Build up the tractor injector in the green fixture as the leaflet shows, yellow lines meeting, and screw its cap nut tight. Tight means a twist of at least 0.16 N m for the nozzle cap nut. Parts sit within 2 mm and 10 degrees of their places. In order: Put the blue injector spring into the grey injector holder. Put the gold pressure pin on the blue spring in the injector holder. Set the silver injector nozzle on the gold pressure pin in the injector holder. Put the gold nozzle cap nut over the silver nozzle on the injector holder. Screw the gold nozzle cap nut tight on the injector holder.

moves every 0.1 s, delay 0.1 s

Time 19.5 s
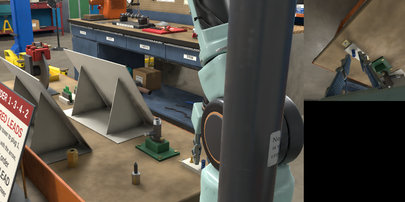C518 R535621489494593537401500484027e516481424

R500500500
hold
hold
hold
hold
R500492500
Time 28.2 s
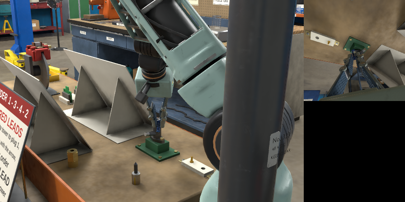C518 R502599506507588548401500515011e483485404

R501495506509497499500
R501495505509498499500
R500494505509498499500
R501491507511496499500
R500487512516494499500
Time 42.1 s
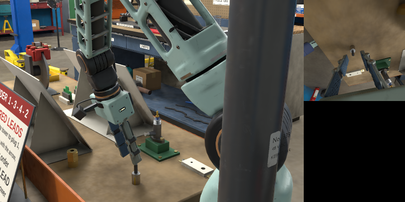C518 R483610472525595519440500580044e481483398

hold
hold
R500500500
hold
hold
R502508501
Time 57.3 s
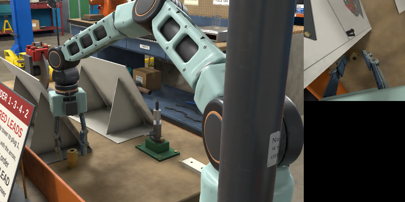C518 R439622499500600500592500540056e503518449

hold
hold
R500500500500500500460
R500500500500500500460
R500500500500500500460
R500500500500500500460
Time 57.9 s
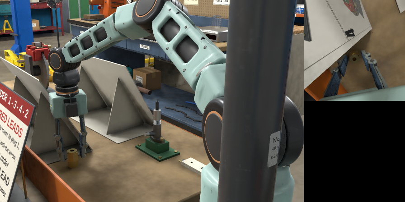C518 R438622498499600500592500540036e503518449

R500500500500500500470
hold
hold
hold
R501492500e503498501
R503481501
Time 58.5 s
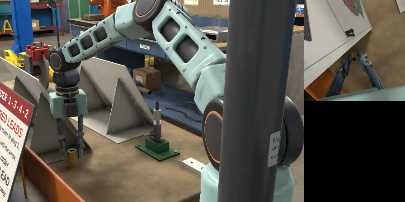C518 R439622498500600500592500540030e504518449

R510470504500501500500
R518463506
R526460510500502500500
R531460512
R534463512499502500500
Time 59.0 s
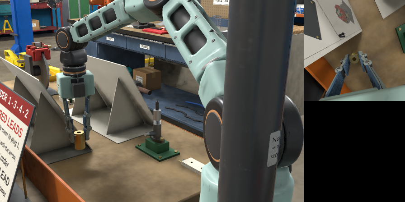C518 R446606501499600501592500538030e511509447

R535465513499502499500
R537466515500502499500
R538468515500502500500
R540469515500502500500
R541471515
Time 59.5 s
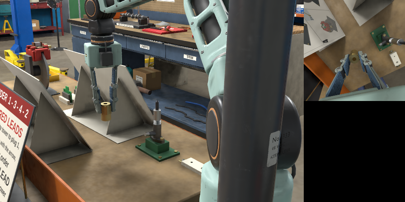C518 R466587509499600501594500535030e523500444

R542473516500502499500
R543477516
R543482517500502500500
R541488516
R534496513
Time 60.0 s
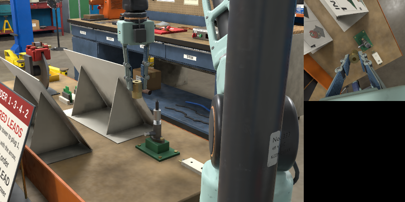C518 R489573518499600501595500532030e533496442

R526504510500501499500
R517508506
R509509504
R503505501
hold
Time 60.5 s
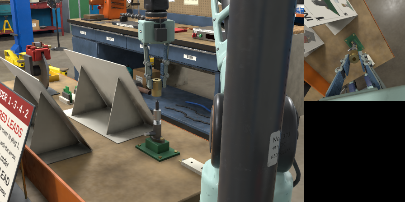C518 R502575524500600500595500531030e538498443

R500499500
R500500500
hold
hold
hold
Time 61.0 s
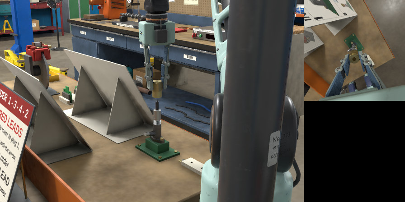C518 R502575524500600500595500531030e538498443

R500510499e506504502
R501520499e507505503
R501521500
R500515500
R500510500
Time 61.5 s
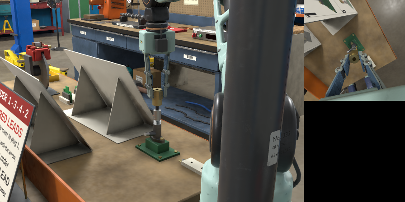C518 R502583523500600500595500531030e540500445

R501506500
R501504500
R500504500
R499505500
R499505500
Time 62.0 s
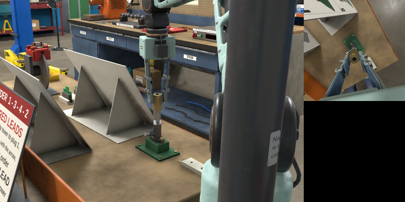C518 R502587523500600500595500531030e540501445

R500503500
hold
hold
R500506500
R500512500
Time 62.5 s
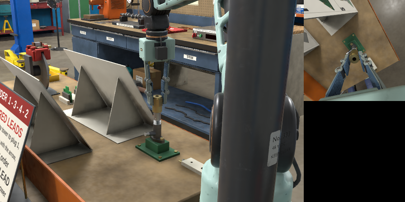C518 R502588523500600501595500531030e540502446

R500513500
R500510500
R500508500
R500507500
R500505500
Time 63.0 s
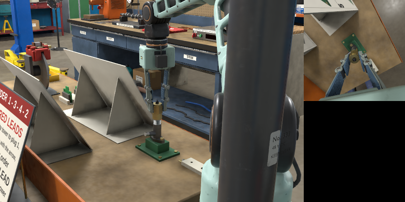C518 R502594523500600500595500531030e541503447

R500505500
R500504500
R500503500
hold
hold
hold
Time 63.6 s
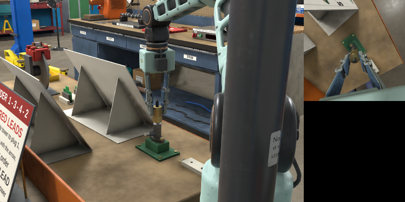C518 R502596523500600500595500531030e541504447

R500501500501522501500
R500501500501544501500
R500501500500552500500
R500501500500552500500
R500501500500553500500
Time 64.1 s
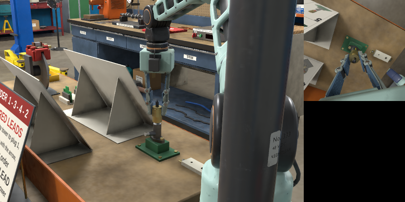C518 R502596523500600501595501469030e538502446

R500501500500553500500
R500501500500552500500
R500501500500552500500
R500501500500553500500
R500501500500553501500
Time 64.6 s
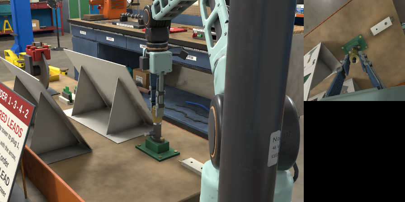C518 R502596523500600501516501401030e530499444

R500501500500553501500
R500501500500552500500
R500501500500552500500
R500501500500552500500e492500499
R500501500500552500500
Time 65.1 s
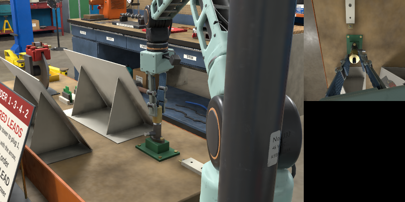C518 R502596523500600501426500433030e525498443

R500501500500552500500
R500501500500553500500
R500501500500552500500
R500501500500552501500
R500501500500552501500
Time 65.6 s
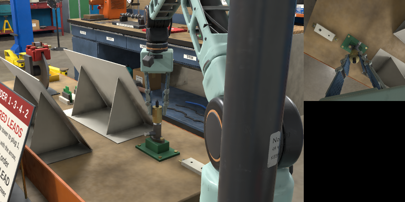C518 R502596523500600501401500516030e519498442

R500501500500552500500
R500501500500553500500
R500501500500553500500
R500501500500552500500
R500501500501552500500
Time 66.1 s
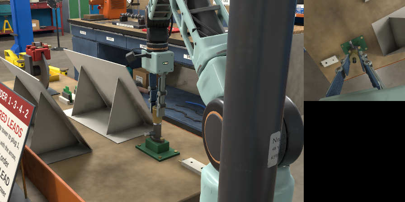C518 R502596523500600500460500592030e513498440

R500501500501552500500
R500501500500553500500
R500501500500552500500
R500501500500551500500
R500501500500552500500
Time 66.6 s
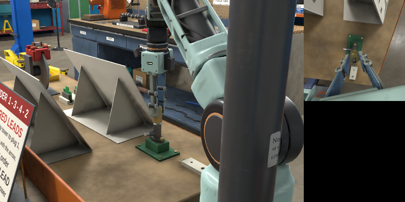C518 R502596523500600500563500578030e505500439

R500501501500552500500
R500501501500548500500
R500500501501530500500
hold
hold
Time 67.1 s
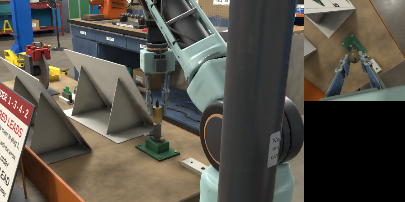C518 R502597523500600501597500522030e501502438

R500500501500500500500
hold
hold
R500501501500500500514
hold
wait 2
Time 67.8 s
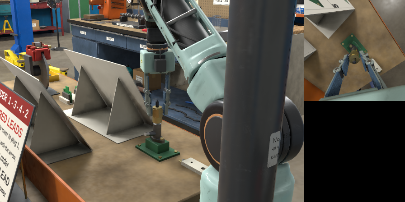C518 R502597524500600500598500522044e501502439

R500500499500496500500
R500500499500477500500
R501500500500456500500
R501499500500447500500
R500500500500446500500
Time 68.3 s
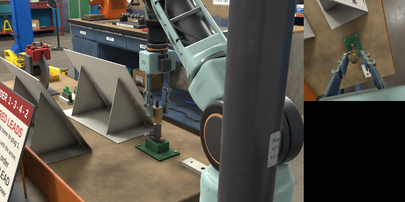C518 R502597523500600501578500562044e503501439

R500500500500445500500
R500500500500445500500
R500500500500445500500
R500500500500445500500
R500500500500445500500
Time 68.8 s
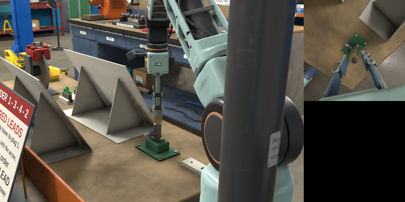C518 R502597523500600501475499597044e511499440

R500500500500445500500
R500500500500445500500
R500500500500446500500
R500500500500446500500
R500500500500445500500e515500503
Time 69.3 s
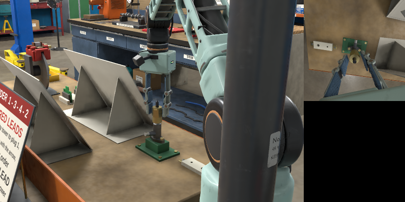C518 R502597523499600501407499537044e516498441

R500500500500445499500
R500500500500445499500
R499501500500445500500
R500501500500446500500
R500500500500445500500
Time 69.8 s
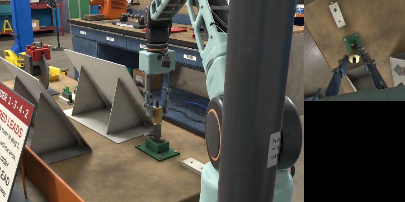C518 R502597523500600501422500438044e523498442

R500500500500445500500
R501500500500446499500
R500500500500445499500
R499500500500445500500
R500500500499445500500
